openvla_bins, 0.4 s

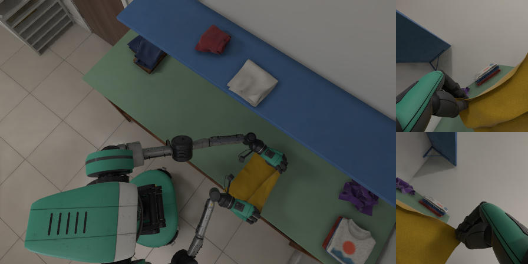R 273 374 1053, 66 50 56, 60 10 -79, 0, tips 13 42 124, 20 48 125, 4 47 125, -13 47 121, -28 49 109. L 401 189 1115, 57 62 54, -53 -22 82, 0, tips 14 -41 125, 20 -50 125, 4 -50 127, -13 -47 122, -28 -49 109. Base. Camera 1219, 0 -27 -96

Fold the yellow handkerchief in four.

142 138 128 128 128 128 0 128 128 128 128 128 128 128 128 128 128 128 128 128 128 128 128 130 128 128 128 128 0 128 128 128 128 128 128 128 128 128 128 128 128 128 128 128 128 128 128
